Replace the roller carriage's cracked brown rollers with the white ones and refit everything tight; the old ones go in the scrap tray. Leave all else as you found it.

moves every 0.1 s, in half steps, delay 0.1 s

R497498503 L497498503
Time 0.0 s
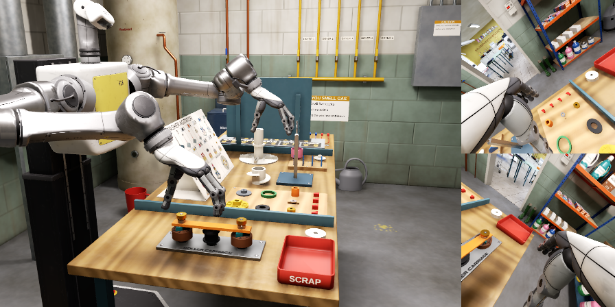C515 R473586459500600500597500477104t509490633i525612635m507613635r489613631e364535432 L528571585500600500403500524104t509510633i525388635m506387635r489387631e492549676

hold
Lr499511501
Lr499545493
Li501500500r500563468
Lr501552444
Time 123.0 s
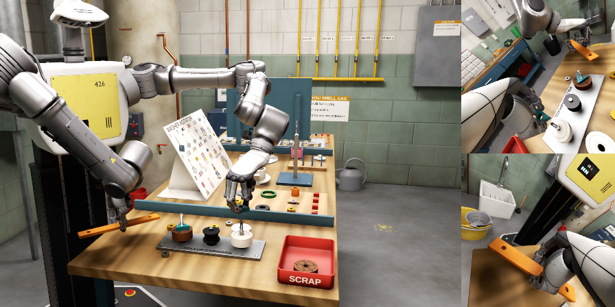C515 R418618504500600500447500585023t515531634i526569635m507570635r489547560e380510456 L501602496500600500569500573019t516467634i525431635m507432635r489454560e511527596

Rt498520494 Lt500491498
Rt498520494 L497500503
Rt498520494 L498506507
Rt498520494 L498514513
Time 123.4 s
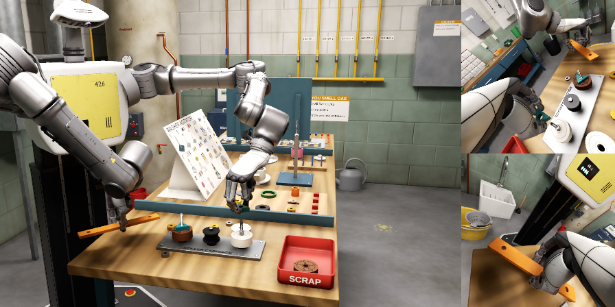C515 R418618504500600500447500585023t515531634i526569635m507570635r489547560e380510456 L500603497500600500569500573019t516467634i525431635m507432635r489454560e511527596

Rt498520494 L498524513t501491498
Rt498520494 L498530510t501491498
Rt498520494 L497528506t501491498
Rt498520494 L497524503t501491497
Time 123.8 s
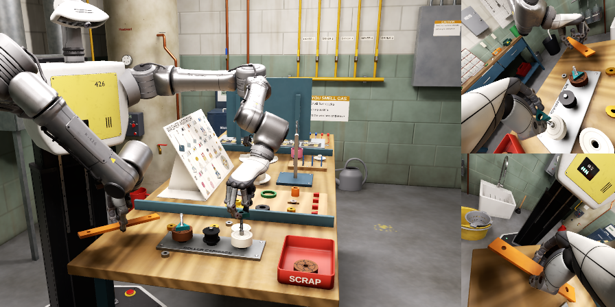C515 R418618504500600500447500585023t515531634i526569635m507570635r489547560e380510456 L501608499500600500569500573019t516467634i525431635m507432635r489454560e511530598

Rt498520494 L499526501t501491497
Rt498520494 L499534501t501491497
Rt498520494 L497538500t500491498e496522487
Rt498520494 L497536500
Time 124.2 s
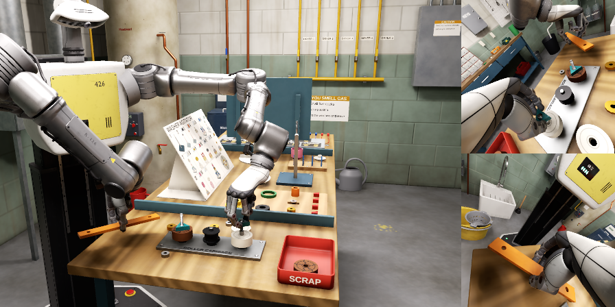C515 R418618504500600500447500585023t515531634i526569635m507570635r489547560e380510456 L501615499500600500569500573019t516467633i525431635m507432635r489454560e511534597

Rt498520494 L499528501
Rt498520494 L497520503t501491498
Rt498520494 L496508501t501491498
Rt498520494 Lt501491498
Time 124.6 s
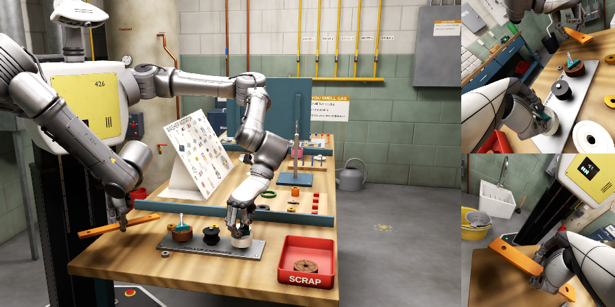C515 R418618504500600500447500585023t515531634i526569635m507570635r489547560e380510456 L501621499500600500569500573019t516467634i525432635m507432635r489454560e511537596

Rt498520494 Lt501490497m500504498
Rt498520494 Lt501490497
Rt498520494 Lt501491497
Rt498520494 L499498501500498500500t500496498i500501499m500500499r500501502
Rt498520494 Lt499505500i500494500m500493500r500503506
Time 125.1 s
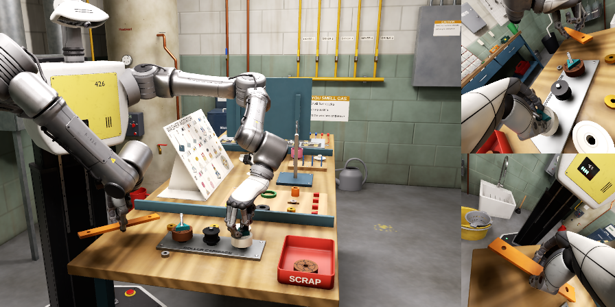C515 R418618504500600500447500585023t515531634i526569635m507570635r489547560e380510456 L501621499500600500569500573019t516467633i525432635m507432635r489454560e511538596

Rt498520494 Lt498511501i500489500m500489501r500501508
Rt498520494 L497498500t498512501i500489500m500489501r500500507
Rt498520494 Lt499507500r500500506
Rt498520494 L497496500i500498500
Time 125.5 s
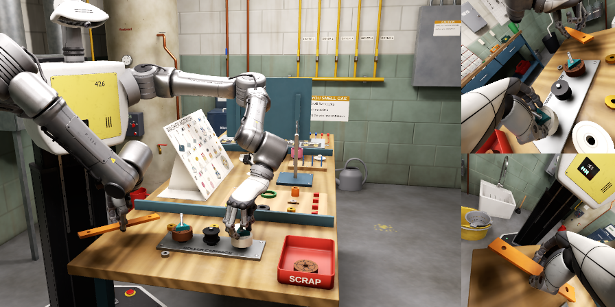C515 R418618504500600500447500585023t515531634i526569635m507570635r489547560e380510456 L501621499500600500568500573041t514478634i525420635m507421635r489456569e511538596

Rt498520494 L499488501
Rt498520494 L496476501
Rt498520494 L489464503m500501500
Rt498520494 L476456507
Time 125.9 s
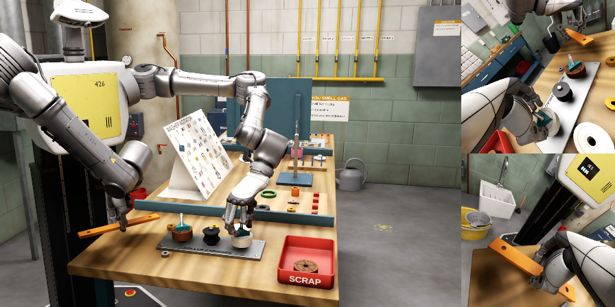C515 R418618504500600500447500585023t515531634i526569635m507570635r489547560e380510456 L500618499500600500568500573043t514478634i525420635m507419635r489456572e511537597

Rt498520494 L453460512e503464506
Rt498520494 L430466517
Rt498520494 L412468521
Rt498520494 L403466524
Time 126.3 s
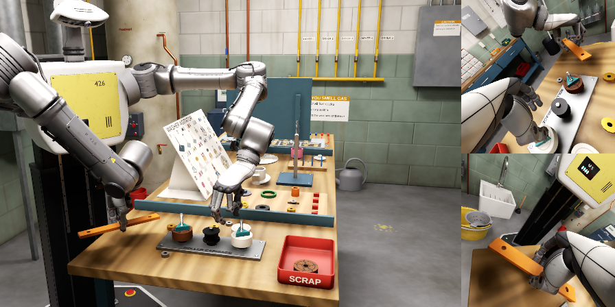C515 R418618504500600500447500585023t515531634i526569635m507570635r489547560e380509456 L490610502500600500568500573043t514479634i525420635m506420635r489456572e511529599

Rt498520494 L399464525500502500500
Rt498520494 L401466523e496464496
Rt498520494 L409470521e495466491
Rt498520494 L423478518e495478489
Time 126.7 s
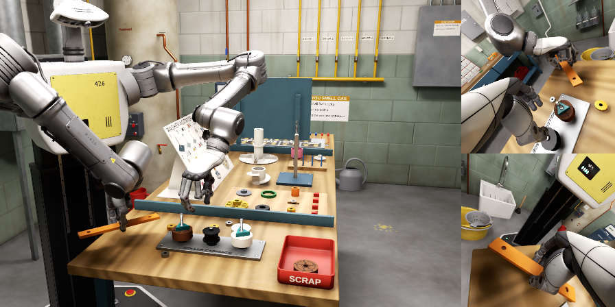C515 R418618504500600500447500585023t515531634i526569635m507570635r489547560e380510456 L469603506501600500569500573043t514479634i525420635m506420635r489456572e511520601

Rt498520494 L446494513e496494487
Rt498520494 L464510509500502503500
Rt498520494 L482520504
Rt498520494 L493524504
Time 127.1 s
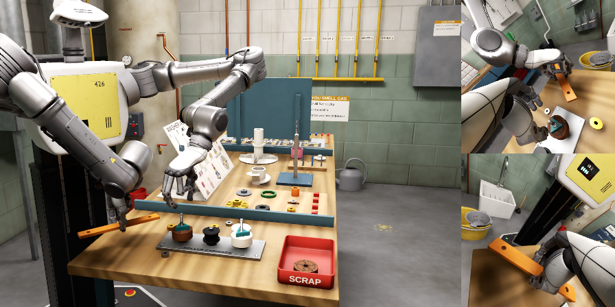C515 R418618503500600500447500585023t515531634i526569635m507570635r489547560e380510456 L459603509500600500569500572043t514479634i525420635m506420635r489456572e510517600

Rt498520494 L497514503
Rt498520493
Rt498520493
Rt498520494
